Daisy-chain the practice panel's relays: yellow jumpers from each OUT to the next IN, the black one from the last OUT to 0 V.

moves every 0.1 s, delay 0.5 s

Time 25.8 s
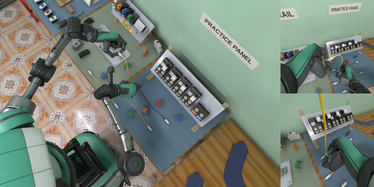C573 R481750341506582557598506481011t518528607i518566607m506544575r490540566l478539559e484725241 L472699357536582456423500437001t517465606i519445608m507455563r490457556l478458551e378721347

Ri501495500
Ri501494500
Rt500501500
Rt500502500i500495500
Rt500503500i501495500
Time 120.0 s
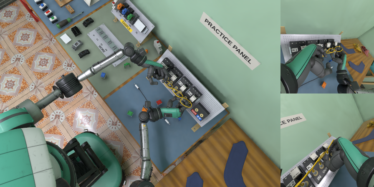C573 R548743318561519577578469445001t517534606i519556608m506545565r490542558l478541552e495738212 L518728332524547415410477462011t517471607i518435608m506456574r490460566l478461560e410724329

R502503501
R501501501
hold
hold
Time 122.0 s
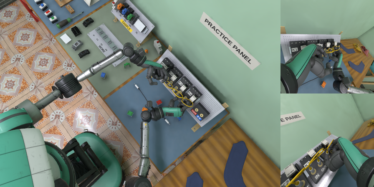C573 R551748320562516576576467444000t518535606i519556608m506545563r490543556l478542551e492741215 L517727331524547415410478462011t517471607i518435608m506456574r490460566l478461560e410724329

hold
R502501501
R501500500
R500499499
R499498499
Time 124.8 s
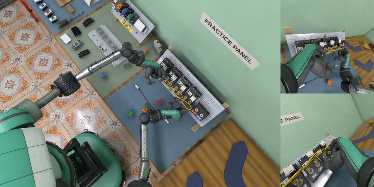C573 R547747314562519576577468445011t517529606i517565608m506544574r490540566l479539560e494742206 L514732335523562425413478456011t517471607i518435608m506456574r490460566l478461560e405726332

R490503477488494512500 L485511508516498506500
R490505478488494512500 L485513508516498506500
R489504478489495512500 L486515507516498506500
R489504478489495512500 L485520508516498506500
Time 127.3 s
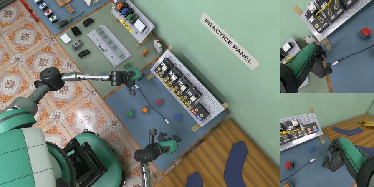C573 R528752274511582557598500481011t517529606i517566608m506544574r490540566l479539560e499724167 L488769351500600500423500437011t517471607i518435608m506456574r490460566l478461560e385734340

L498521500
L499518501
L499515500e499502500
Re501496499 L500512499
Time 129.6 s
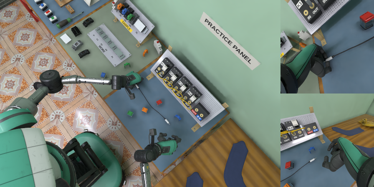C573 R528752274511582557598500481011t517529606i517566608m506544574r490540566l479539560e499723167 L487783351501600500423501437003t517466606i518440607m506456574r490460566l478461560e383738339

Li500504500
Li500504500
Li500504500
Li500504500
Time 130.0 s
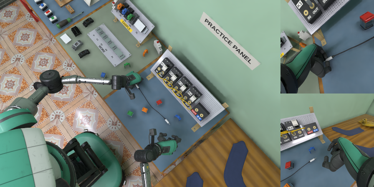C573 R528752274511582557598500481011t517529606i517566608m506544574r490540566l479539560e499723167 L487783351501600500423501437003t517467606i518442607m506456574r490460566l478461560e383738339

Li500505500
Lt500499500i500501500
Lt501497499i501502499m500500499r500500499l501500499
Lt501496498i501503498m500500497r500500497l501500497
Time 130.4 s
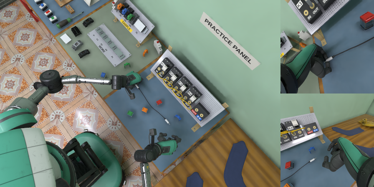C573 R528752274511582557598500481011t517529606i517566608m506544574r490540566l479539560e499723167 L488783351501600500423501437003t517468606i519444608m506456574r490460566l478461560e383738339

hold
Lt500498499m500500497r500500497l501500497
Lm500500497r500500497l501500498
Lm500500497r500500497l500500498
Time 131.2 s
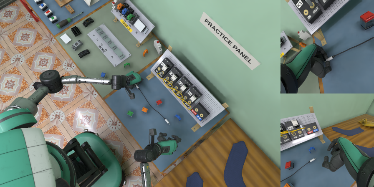C573 R528752274511582557598500481011t517529606i517566608m506544574r490540566l479539560e499723167 L487783351501600500423501436000t518465605i519444607m506456570r490460562l479461556e383738339

L499485496
L498475492499500499500i501505497m500499498l500499499
L497469486t500496498r499499499
L497463480498500499500
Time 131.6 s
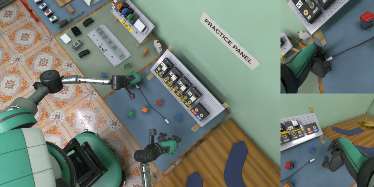C573 R528752274511582557598500481011t517529606i517566608m506544574r490540566l479539560e499723166 L487783351500600500423500437000t518465606i519444607m506456566r491460559l479460553e383738339

L499459477497500498500
L502459476495500497500i501505498r500499499l500499499
L506459476494500496500e510489502
L511459477494500495500
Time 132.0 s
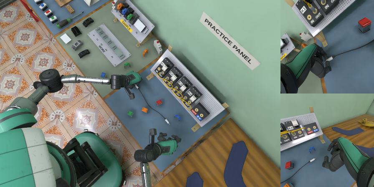C573 R528752274511582557598500481011t517529606i517566608m506544574r490540566l479539560e499723167 L487775348501600499423500437000t517465606i519445608m506456563r491459557l478459552e382736340

L515460477493500494500
L518463476491500494500
L520464475491501493500
L522468473491501492500
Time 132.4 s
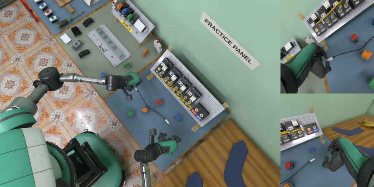C573 R528752274511582557598500481011t517529606i517566608m506544574r490540566l479539560e499723167 L487758338505600494423500436000t517465606i519445608m506455563r490458556l478458551e385732341

L523471472491500492500
L522472473491500493500
L521472476492500494500e520489491
L519472481494500494500
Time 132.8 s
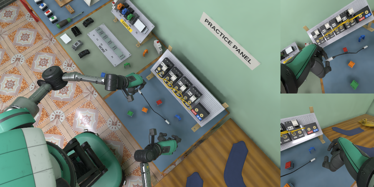C573 R528752274511582557598500481011t517529606i517566608m506544574r490540566l479539560e499723167 L494741327514597483423499436000t517465606i519445608m506455563r490458556l478458551e394728339

L517471484495500495500
L515470487495500496500
L515470488495500496500
L515470488496500496500
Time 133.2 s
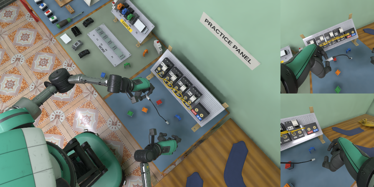C573 R528752274511582557598500481011t517529606i517566608m506544574r490540566l479539560e499723167 L504728315524592470422499437000t517465606i519445608m506455563r490458556l478458551e403725334

L514471488496500496500
L512474489496500497500
L511477491497500497500
L508483493498500497500
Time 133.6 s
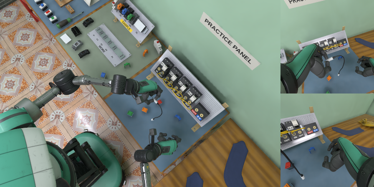C573 R528752274511582557598500481011t517529606i517566608m506544574r490540566l479539560e499723167 L512715308530588462422499437000t517465606i519445608m506455563r490458556l478458551e411719330

L505490496
hold
L500499500
hold
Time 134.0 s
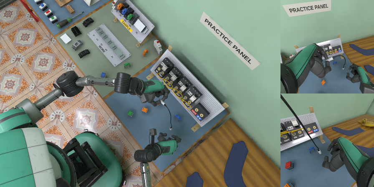C573 R528752274511582557598500481011t517529606i517566608m506544574r490540566l479539560e499723167 L518703303534584457422499437000t517465606i519445608m506455563r490458556l478458551e417713326

hold
hold
hold
hold
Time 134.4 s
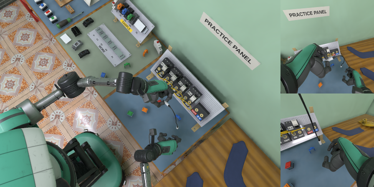C573 R528752274511582557598500481011t517529606i517566608m506544574r490540566l479539560e499723167 L520699301535583456422500437000t517465606i519445608m506455563r490458556l478458551e418712325

hold
hold
hold
hold
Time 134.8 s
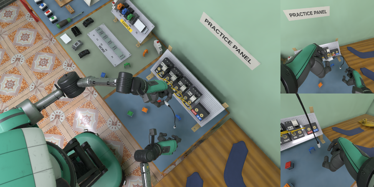C573 R528752274511582557598500481011t517529606i517566608m506544574r490540566l479539560e499723167 L520699301535583456422500437000t517465606i519445608m506455563r490458556l478458551e418712325

hold
hold
hold
hold
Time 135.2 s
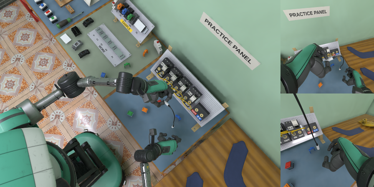C573 R528752274511582557598500481011t517529606i517566608m506544574r490540566l479539560e499723167 L520700301535583456422500437000t517465606i519445608m506455563r490458556l478458551e418712325

hold
hold
hold
hold
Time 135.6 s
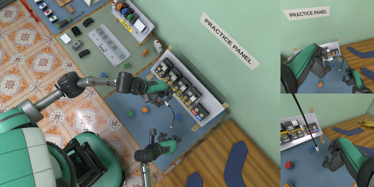C573 R528752274511582557598500481011t517529606i517566608m506544574r490540566l479539560e499723167 L520700301535583456422500437000t517465606i519445608m506455563r490458556l478458551e418712325

hold
hold
hold
hold
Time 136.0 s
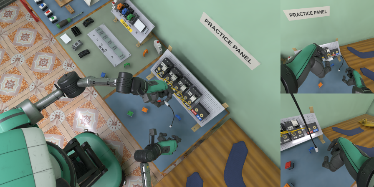C573 R528752274511582557598500481011t517529606i517566608m506544574r490540566l479539560e499723167 L520700301535583456422500437000t517465606i519445608m506455563r490458556l478458551e418712325

hold
hold
hold
hold
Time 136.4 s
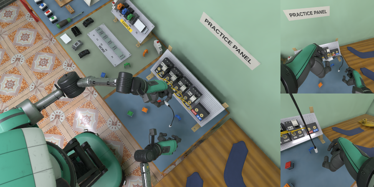C573 R528752274511582557598500481011t517529606i517566608m506544574r490540566l479539560e499723167 L520700301535583456422500437000t517465606i519445608m506455563r490458556l478458551e418712325

hold
hold
R500498502
R500497504500500501500
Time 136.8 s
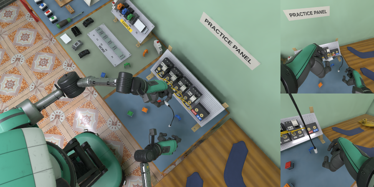C573 R528752274511582557598500481011t517529606i517566608m506544574r490540566l479539560e499723167 L520700301535583456422500437000t517465606i519445608m506455563r490458556l478458551e418712325

R500495508499500502500
R500494510499500502500
R499494509500500502500
R499495506
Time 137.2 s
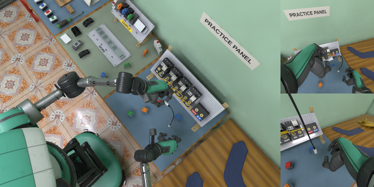C573 R528752274511582557598500481011t517529606i517566608m506544574r490540566l479539560e499723167 L520700301535583456422500437000t517465606i519445608m506455563r490458556l478458551e418712325

R500497503500500501500
hold
Lt501497499i501505497r500499500
R499500500
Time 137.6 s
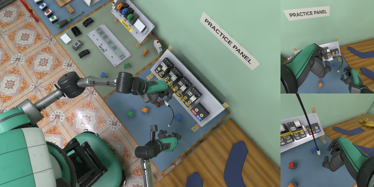C573 R528750278509582556598503481011t517529606i517566608m506544574r490540566l479539560e500724171 L520700301535583456422500437000t517465606i519445608m506455563r490458556l478458551e418712325

hold
hold
hold
R501500504
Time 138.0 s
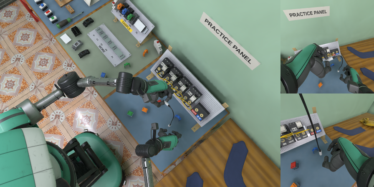C573 R528749279508582556598504481011t517529606i517566608m506544574r490540566l479539560e501724172 L520700301535583456422500437000t517465606i519445608m506455563r490457556l478458551e418712325

R501500509500500501500
R501501513
R502501513500499501500
R502500511
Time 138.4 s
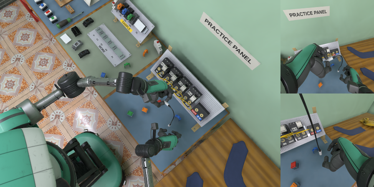C573 R528749279508582556598504481011t517529606i517566608m506544574r490540566l479539560e501724172 L520700301535583456422500437000t518466606i519446608m506455563r490457556l478458551e418712325

R501499508
R500499504
R500500501
R500500500
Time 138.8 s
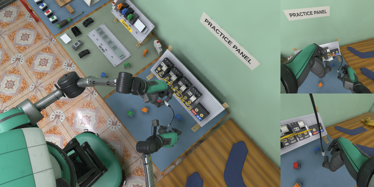C573 R529750283506583556598505481011t517529606i517566608m506544574r490540566l479539560e502725177 L520700301535583456422500437000t518466606i519446608m506455563r490457556l478458551e418712325

hold
hold
R500499501
R500499502t500503500i500497500
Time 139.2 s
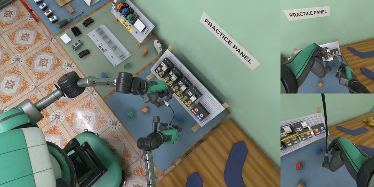C573 R529750286506583556598505482011t517529606i517566608m506544574r490540566l479539560e502726179 L520700301535583456422500437000t518466606i519446608m506455563r490457556l478458551e418712325

Rt500505500i500495500
hold
Ri500495500
Ri500495500
Rt500501500i500495500
Rt501502500i501495500
Rt500499500i500499500
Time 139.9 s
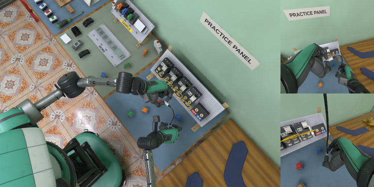C573 R529750286506583556598505482006t517532606i518562608m506544574r490540566l479539560e502726180 L520700301535583456422500437000t518466606i519446608m506455563r490457556l478458551e418712325

Rt500501498i500498498m500500499r500500499l500500499
Rt500503497i500497497m500500497r500500497l500500497
Rt501503498
Rt501503499i501497499m500500497r500500497l501500497
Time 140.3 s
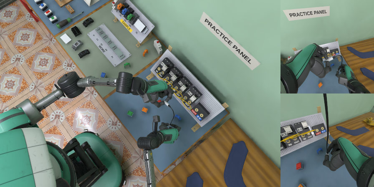C573 R529750286506583556598505482001t517534607i518557608m506544574r490540566l479539560e502726180 L520700301535583456422500437000t518466606i519446608m506455563r490457556l478458551e418712325

Rm500500497r500500497l501501497
Rt500503499m500500497
Ri500496498m500500497r500500497l500500498
Rm500500497l500501498 L500499500499500500500
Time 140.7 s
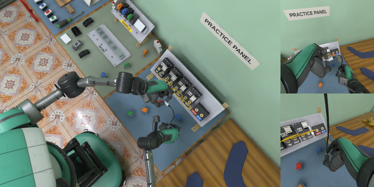C573 R529750286506583556598505482000t517535605i519556607m507544572r490540564l479539558e502726180 L520700301535583456422500437000t518466606i519446608m506455563r490457556l478458551e418712325

R501500502502501498500 L499501502498500500500
R502500504503501496500m500501498r499501499l500501499 L499504504497501500500
R504501508505500492500 L498508508496502499500
R507501511508501489500 L498511511494502499500
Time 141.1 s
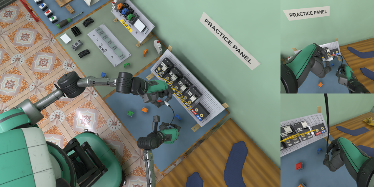C573 R529750286506583556598505482000t518535606i519556608m507544569r491540561l479540555e502726180 L520700301535583456422500437000t518466606i519446608m506455563r490457556l478458551e418712325

R509501512510501487500m500500499r500501499 L498513512492503499500
R509502512510501487500e497507501 L497514513492504499500
R509502513510501486500e497508503 L497514513492504500500
R508501513511501486500e497511505 L497514513492503500500
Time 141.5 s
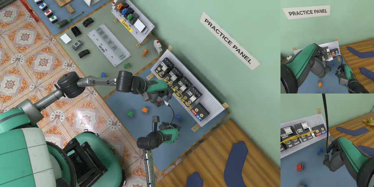C573 R530750287510580559598502481001t518535606i519556608m507544566r490541559l479541553e502727180 L520701302535581453422498438000t518466606i519446608m506455563r490457556l478458551e417714326

R508502513511501486500e496513507 L498514513492503499500
R509502513510501486500e496513508 L499514513492503499500
R509501513510501487500e495512510 L501514511492504499500
R509502512510502487500e495513512 L503516511492504500500
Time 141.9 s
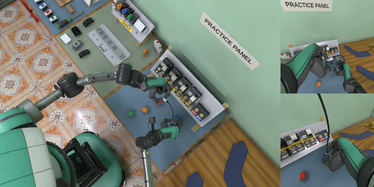C573 R535750293525568569597486479001t518535606i519556608m507545565r490541558l479541553e500731181 L519706307534575443419493442000t518466606i519446608m506455563r490457556l478458551e413720327

R510500513510501487500 L507516510492503500500
R511498514509501489500 L510517509492503499500
R513493513507501491500 L511517509492503499500
R514489513505501494500 L511517510492503499500
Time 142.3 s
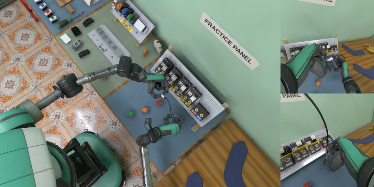C573 R539750299538550577592470474001t518535606i519556608m507545564r490541558l479541553e499736185 L518712313531567433416487448000t518466606i519446608m506455563r490457556l478458551e411725328

R515486513503500495500 L511516509492503499500
R514486512502500496500 L510515509493503499500
R511489508502500498500 L507511506495502500500
R507493505502500499500 L504507503497501500500
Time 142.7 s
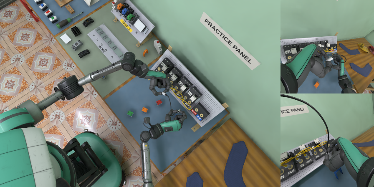C573 R544749306547532582585459467001t518535606i519556608m507545564r490541558l479541553e497740191 L522720317528558423413481454000t518466606i519446608m506455563r490457556l478458551e413726326

Re501496504
R500498500 L500501500
hold
hold
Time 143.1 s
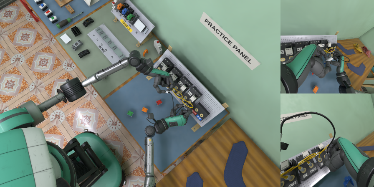C573 R551744311549525583582455465001t518535606i519556608m507545564r490542558l479541553e497740197 L526726320524548416411477461000t518466606i519446608m506455563r490457556l478458551e417724322

L500499500
hold
R500500500 Lt501496498
R501502500499501499500
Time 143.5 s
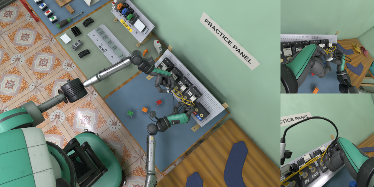C573 R552742312549524584582455465001t518535606i519556608m507545564r490542558l479541553e497739198 L527728321524547415411477462000t518466606i519446608m506455563r490457556l478458551e417723322

R501504501
R502506501
R502505501499501500500
R503504502
R503503502
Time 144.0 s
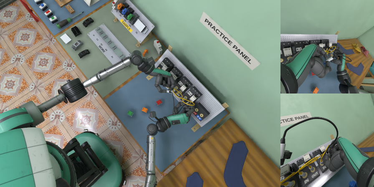C573 R552743312549524584582455465001t518535606i519556608m507545564r490542558l479541553e497739198 L527728321524547415411477462000t518466606i519446608m506455563r490457556l478458551e417723322

R502502502
R501502501
hold
hold
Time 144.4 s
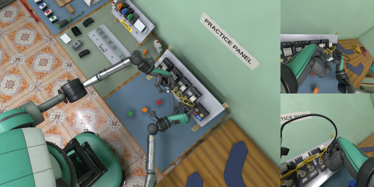C573 R553745312551525582581454464001t518535606i519556608m507545564r490542558l479541553e497740199 L527728321524547415411477462000t518466606i519446608m506455563r490457556l478458551e417723322

hold
Rt501509496i502490495m500500501r500501500
R501500501t502517490i504483489
R501501501t503524484i505478483
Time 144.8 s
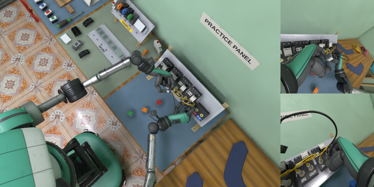C573 R554746313551525582581453464001t518535606i519556608m507545564r490542558l479541553e496740200 L527728321524547415411477462000t518466606i519446608m506455563r490457556l478458551e417723322

R501502502i505478483m500500499r500501499l500501499
R502503502m500500498r500501498
R503504503t503525484i505477483
R504504503i505477482l500500499
R504505503
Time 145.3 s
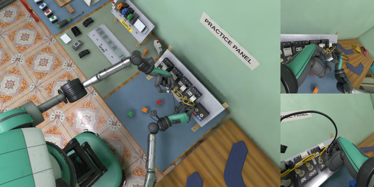C573 R554746313551525582581453464000t518535606i519556608m507544565r490542558l479541553e496740200 L526728321524547415411477462000t518466606i519446608m506455563r490457556l478458551e417723322

R504506503500500500500
R504506503
R504505503
R503505503
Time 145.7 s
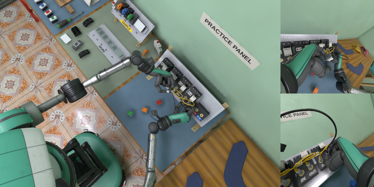C573 R555747314551525582581454464000t518535606i519556608m507544563r490543556l478542552e496740201 L526727321524547415411477462000t518466606i519446608m506455563r490457556l478458551e417723322

hold
hold
R502503502
R501502501
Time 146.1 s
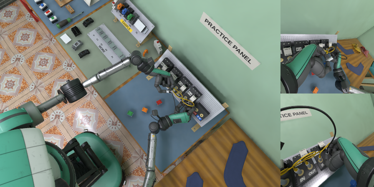C573 R555748314551524583581453464000t518535606i519556608m507544563r490543556l478542551e496740202 L526727321524547415411477462000t518466606i519446608m506455563r490457556l478458551e417723322

R500500500 Lt500495497i501504498
R499498500
R499498500
hold
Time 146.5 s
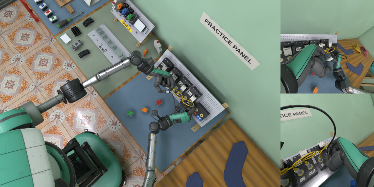C573 R555748314551524583581453464000t518535606i519556608m507544563r490543556l478542551e496741202 L526727321524547415411477462000t518466606i519446608m506455563r490457556l478458551e417723322

hold
Rt503525482i505476481m500501499
Li500505497
Rt502519488i504482487m500500502r500499502l500499501 Lt500495498i500506497
